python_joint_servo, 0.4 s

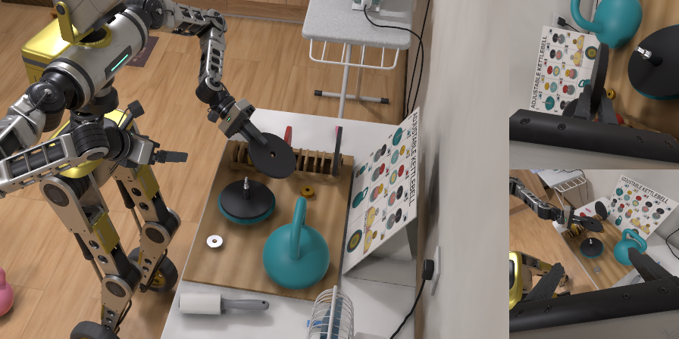R joints 64 90 -42 126 -48 62 -44, 353 -211 1185, 27 75 -60, 96 -24 13, 110. L joints 22 58 -62 133 -14 -55 -6, 429 157 932, 86 -24 -45, -47 -6 -88, 12. Torso joints 456. Base. Camera 998 -1165 2204, -29 66 -69, 91 41 0
right.servo_j([1.121, 1.574, -0.732, 2.197, -0.832, 1.088, -0.776])
right.gripper.move(0.110)
left.servo_j([0.378, 1.008, -1.074, 2.317, -0.252, -0.956, -0.113])
left.gripper.move(0.012)
torso.move(0.456)
base.move(0.000, 0.000, 0.000)

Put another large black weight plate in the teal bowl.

right.servo_j([1.119, 1.581, -0.734, 2.200, -0.828, 1.084, -0.782])
left.servo_j([0.143, 0.780, -1.141, 2.180, -0.984, -0.985, 0.047])
left.gripper.move(0.000)
